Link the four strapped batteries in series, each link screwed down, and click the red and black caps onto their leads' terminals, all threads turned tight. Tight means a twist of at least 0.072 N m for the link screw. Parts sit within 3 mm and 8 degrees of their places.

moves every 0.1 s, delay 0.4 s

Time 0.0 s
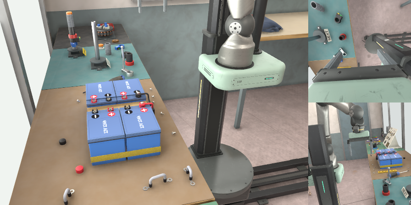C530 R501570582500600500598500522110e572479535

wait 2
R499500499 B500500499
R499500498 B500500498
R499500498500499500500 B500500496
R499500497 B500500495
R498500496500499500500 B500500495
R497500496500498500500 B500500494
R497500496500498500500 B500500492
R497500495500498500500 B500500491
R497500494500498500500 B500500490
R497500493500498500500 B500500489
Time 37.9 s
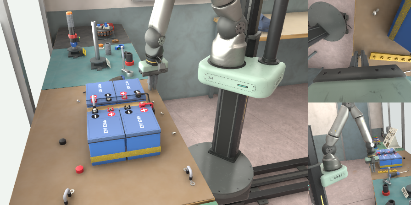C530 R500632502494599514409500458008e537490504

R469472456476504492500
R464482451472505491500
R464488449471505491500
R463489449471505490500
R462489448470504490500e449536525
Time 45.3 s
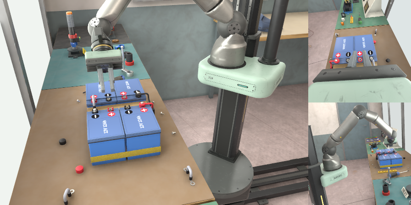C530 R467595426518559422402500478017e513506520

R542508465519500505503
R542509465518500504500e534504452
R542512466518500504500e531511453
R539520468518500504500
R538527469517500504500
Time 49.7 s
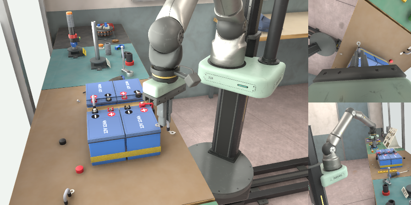C530 R509603393500600499431500428006e546505466

R459498540501469500500
R467500531500482500500
R477503521500493500500
R488505511
R495507505e494503503
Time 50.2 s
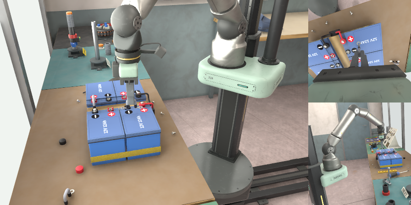C530 R483600419500600500511500401006e533502482

R499506501
R500504500
hold
hold
hold
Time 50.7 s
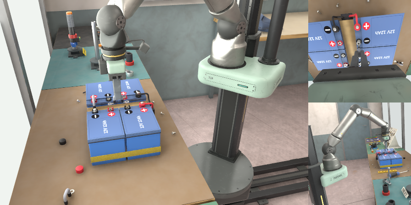C530 R474602427500600500523500403006e527503488

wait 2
R500503500498500500500
R500507500497500499500
R500509501497500499500
R500508500
R500504500
hold
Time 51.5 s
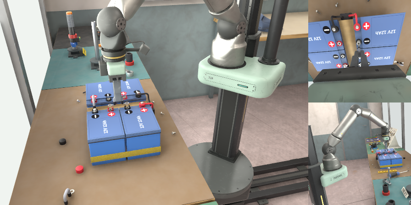C530 R474604427500600499522499403006e526503489

hold
R500500500500500500512
hold
hold
hold
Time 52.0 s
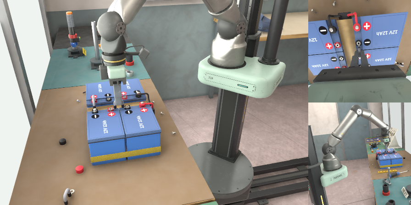C530 R474607427501600496522496403006e525504489

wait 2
R500494500
R501488500500498500500
R505483500500486500500
R509482499501472501500
R514488499501459501500
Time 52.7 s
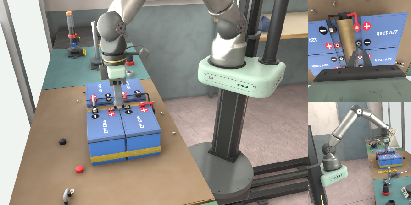C530 R474607427501600496522496403018e525504489

R518497498501450500500
R518501499501447499500
R518501498500446499500e493501511
R519503498500446499500e491502511
R518504498500447499500
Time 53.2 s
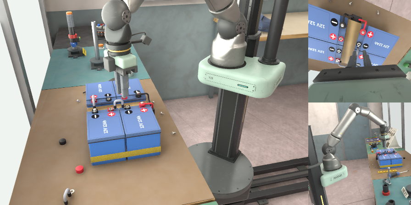C530 R479599427501600498566497425018e527500492

R519506498499447499500
R518507499499447498500
R518507499499446498500
R518507498499446498500
R519506498499447498500e486511506
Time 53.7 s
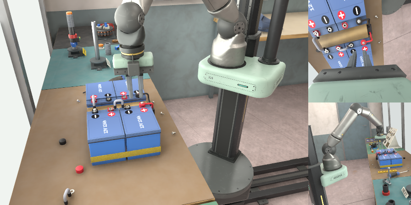C530 R490601426504600501598496518018e524501497

R519507498498447497500
R518507499498447496500
R518508498498447497500
R522514497498447496500
R524521498498452496500
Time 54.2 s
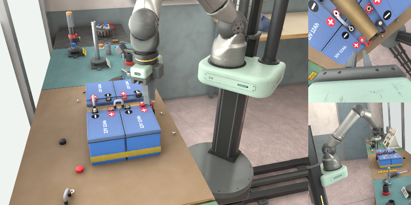C530 R500604425506600503535495594018e518505501

R522533498499469497500
R519543498500486498500e487524485
R512539499
R505528500500500499500
R502517500
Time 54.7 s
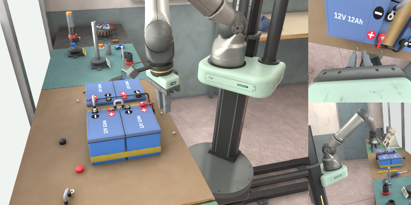C530 R511613423508599506444500583018e510513501

R501510499500500500500
R500505500
R500503500
hold
R500500500
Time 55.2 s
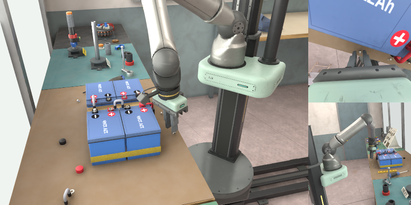C530 R516629423510599507439500579018e505522495

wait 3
R500505501
R500510501501500500500
R500510501
R500508500
R500506501
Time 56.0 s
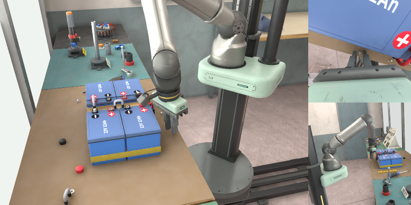C530 R516630423510599507439500579018e505523495

hold
R500501500
R500501500500500500494
hold
R499501500500500500496
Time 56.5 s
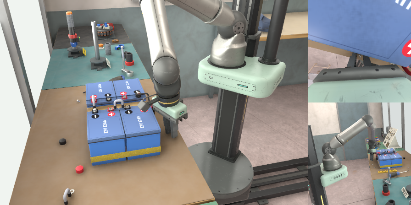C530 R516635423510599508439500579018e505525493

hold
R499501500500500500497
hold
hold
hold
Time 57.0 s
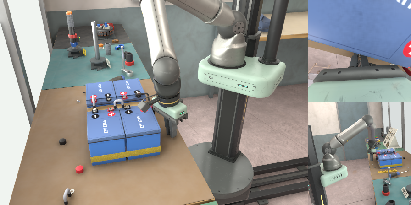C530 R516635423510599508438500579009e504525493

R500496500
R499488500
R498476500500501502500
R495465501499502505500
R490456502497503511500e520465515
R483451502495506517500
R474457503492510525500
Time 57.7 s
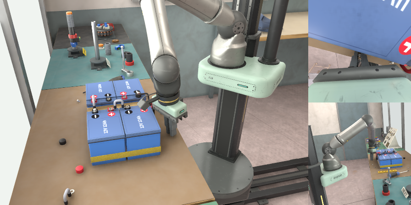C530 R516632423510599508438500579008e505524494

R466467504489512532500
R463476504486513534500e548464497
R463482504484512535500e538477491
R464484505482511535500e524489487
R465485505481509534500e507501485
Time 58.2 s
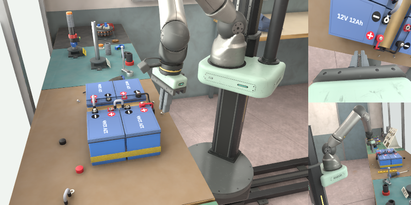C530 R510611424489599502446492584008e519503501

R467493504483505533500e488515479
R472502502487502530500e476527473
R484511501492500519500
R495517501497500508500
R499516501
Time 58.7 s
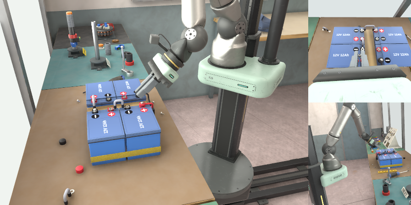C530 R488599428425564485475494597008e536493496

R499511500
R500506500500500500500
hold
R500501500
hold
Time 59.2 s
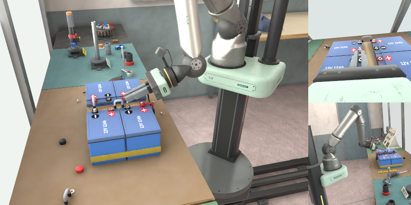C530 R480604428409537479478500597008e527504486

hold
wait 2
R500502500500500501500
R500504501
R500504501
hold
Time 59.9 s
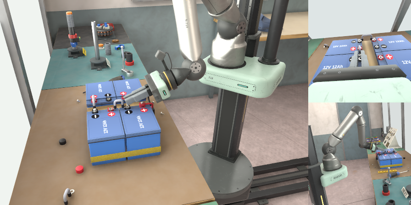C530 R480605428409537479478500597008e526505485

R500501500
hold
hold
hold
hold
R500501499499500501500
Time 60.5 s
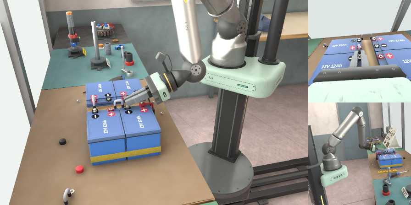C530 R480607429409536479478500597008e525506484

R499501499
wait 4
R500500501
R500501501
R500503500
R501504500
R500504500
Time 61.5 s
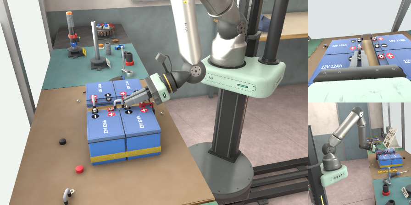C530 R480607428409535479478500597008e525507484

R500503500501500499500
R500502500
R500502500500500500500
hold
hold
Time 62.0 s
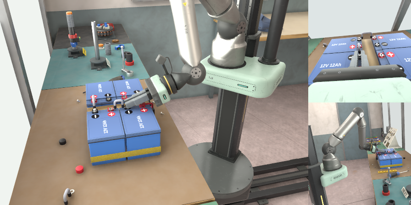C530 R480609429409535479478500597008e524508483

R500500500
hold
hold
hold
R500501500500500500506
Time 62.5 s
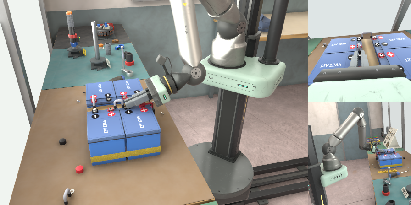C530 R480609429409535479478500597008e524508483

hold
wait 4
R500494500
R500487501499501499500
R502477505494503495500
R504471510486506490500
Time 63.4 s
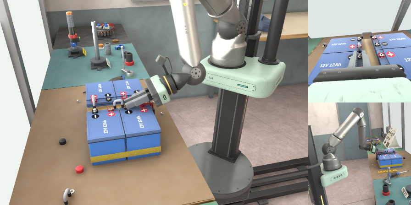C530 R480609429409536479478500597014e524508483

R508481519475513482500
R511497526466519475500e510477541
R511504528464524472500e508482541
R512506529465527471500
R513507528467530472500
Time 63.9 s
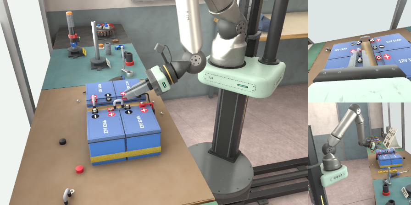C530 R481600431411540480483512598014e530499491

R513506529469533472500
R513507529472535472500
R514508529475537473503e516490523
R514510529477539473500e511494521
R514512530480540473500e506497520
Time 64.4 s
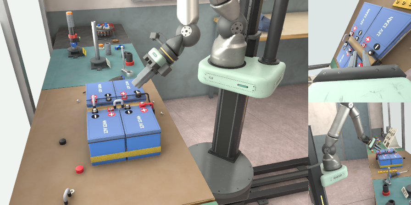C530 R487601446430569481545563564014e537488511

R514515531485540473500e495502524
R515520532490538472500e481510531
R514533529495525476500e465519526
R513545523499511483500e456526515
R509542515501503489500
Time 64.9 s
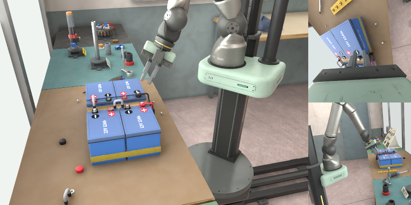C530 R495605462459590484591538482017e545483524

R505531508501500494500
R502519504
R501512501
R500506500
R500503500
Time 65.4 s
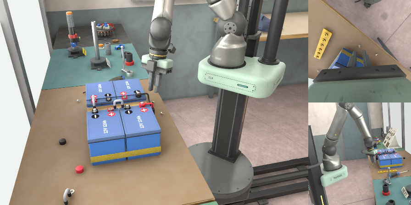C530 R502624476489598486583501444017e528493535

hold
hold
R499500500
hold
hold
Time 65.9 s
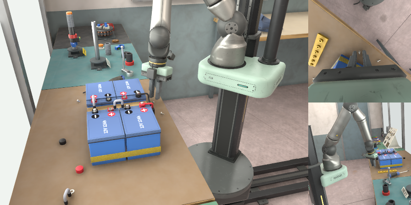C530 R502630477491599487583500445017e524496532

hold
R500505500500501500500
R499509500
R499510500
R499508500
R500505500
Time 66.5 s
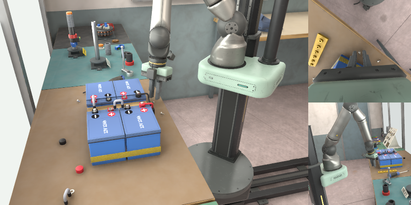C530 R502630477491599487583500445017e523496532

R500503500
hold
hold
R500500500500501500494
hold
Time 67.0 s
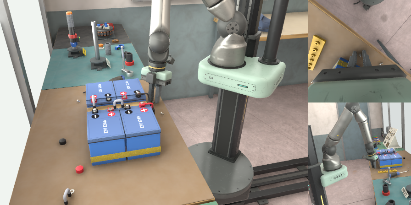C530 R502634477491599487583500444017e521498528

hold
R500500500500500500496
hold
hold
hold
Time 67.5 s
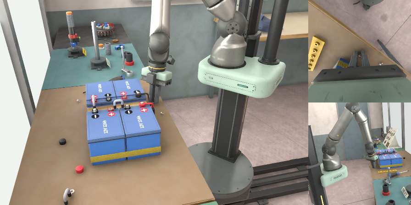C530 R502635477491599487582500443011e521498528

R500500500500500500497
R500500500500500500504
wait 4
R500494500
R499486499500499500500
R498474497501495502500e514490517
R495463493501490505500e522485519
R492453489502483508500e529482517
R489451484503475512500e531482511
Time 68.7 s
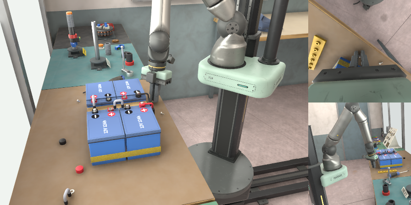C530 R502633477491599487582500443008e522498528

R484462477506466517500e521487497
R479475471509458521500e510493485
R478484468512455523500e502497479
R479488469514457524500e497500477
R479490469517458525500e493503476
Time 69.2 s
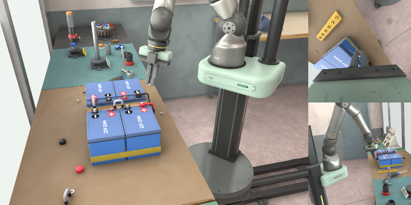C530 R498610471479597487595516473008e534490537

R479490469520459525500e490505477
R479490469523461525500e488508476
R479490469526463525500e488509475
R479489469528465526500e489510473
R479489469529468526500e489511471
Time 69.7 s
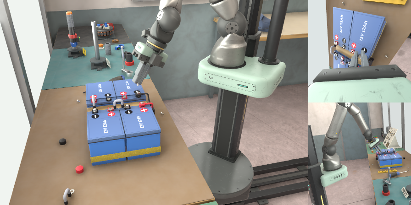C530 R486602454451585483566549557008e535488526

R477493465526475527500e484518465
R475497462521482527500e480524461
R482505470512490520500e480525467
R490512483503497511500
R495512494
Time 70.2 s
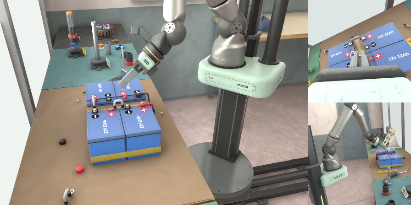C530 R474597437425564481492519598008e528494512

R499510499
R500506501
R500504500
hold
hold
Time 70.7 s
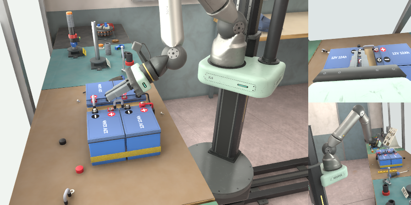C530 R466601425414546480477500597008e519505497

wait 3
R500505501500500502500
R501509501
R500510500500501502500
R500509500
R500506500
